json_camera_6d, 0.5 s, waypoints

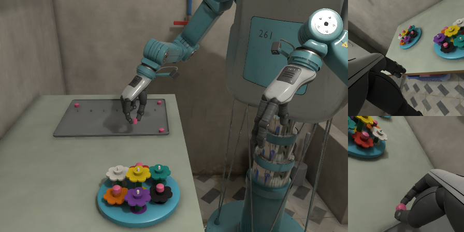R -125 8 943, -2 89 45, -74 29 -61, 4, tips 15 34 124, 16 62 125, 6 45 63. L 206 28 626, -2 90 44, 69 -31 65, 96, tips 15 12 123, 21 -106 124, 4 -106 125. Base. Camera 1290, 2 -90 -44
{"right": {"position": [-0.125, 0.008, 0.943], "rotation": [0.671, 0.345, -0.656, -0.741, 0.287, -0.607], "gripper": 0.004, "thumb": [0.015, 0.034, 0.124], "index": [0.016, 0.062, 0.125], "middle": [0.006, 0.045, 0.063]}, "left": {"position": [0.206, 0.028, 0.626], "rotation": [-0.722, -0.322, 0.612, 0.691, -0.307, 0.654], "gripper": 0.096, "thumb": [0.015, 0.012, 0.123], "index": [0.021, -0.106, 0.124], "middle": [0.004, -0.106, 0.125]}, "base": [0.000, 0.000, 0.000]}

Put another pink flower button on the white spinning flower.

{"right": {"position": [-0.130, 0.052, 0.820], "rotation": [0.816, 0.274, -0.510, -0.578, 0.350, -0.737], "gripper": 0.000, "thumb": [0.016, 0.046, 0.120], "index": [0.017, 0.050, 0.121], "middle": [0.006, 0.045, 0.063]}, "left": {"position": [0.206, 0.028, 0.626], "rotation": [-0.722, -0.323, 0.612, 0.692, -0.308, 0.653], "gripper": 0.096, "thumb": [0.015, 0.012, 0.123], "index": [0.021, -0.106, 0.124], "middle": [0.004, -0.106, 0.125]}, "base": [0.000, 0.000, 0.000]}
